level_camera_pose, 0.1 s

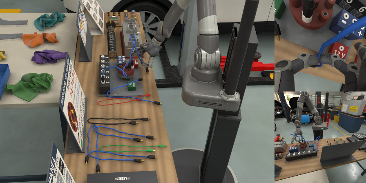R 66 1105 1781, -44 90 6, -41 -26 88, 0, tips 0 -13 157, 30 95 176, 0 8 159, -30 95 177. Base. Camera 1171, 2 60 80, 100 -3 0
R517776695456590506459474588000t500500500i500500500m500500500r500500500 B500500500

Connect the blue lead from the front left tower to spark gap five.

R515779696456590506459474588000t500514491m500477485r500500499
